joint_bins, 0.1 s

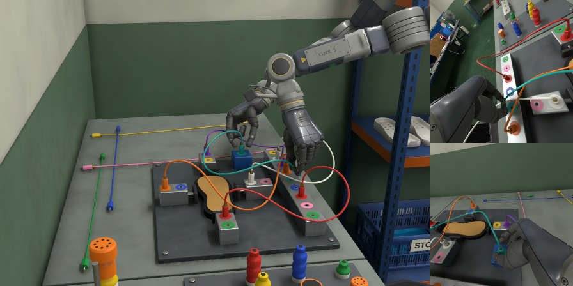R joints 62 38 -91 71 50 -23 45, 584 -182 81, 21 64 -74, 93 -35 -4, 11, tips 15 29 124, 15 66 125, 7 44 74, -9 40 66, -21 39 59. L joints -46 63 74 25 -90 -89 123, 525 14 84, 0 -10 -99, 15 -98 10, 2, tips 13 -35 125, 16 -58 126, 6 -45 63, -10 -43 56, -22 -41 51. Torso joints 731. Base. Camera 1061 981 593, -30 -88 -38, -94 33 0

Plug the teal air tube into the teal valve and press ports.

128 128 128 128 128 128 128 28 128 128 128 128 128 128 128 128 128 128 128 128 128 128 128 129 128 128 126 128 128 129 0 128 128 128 128 128 128 128 128 128 128 128 128 128 128 128 128 128 128 128
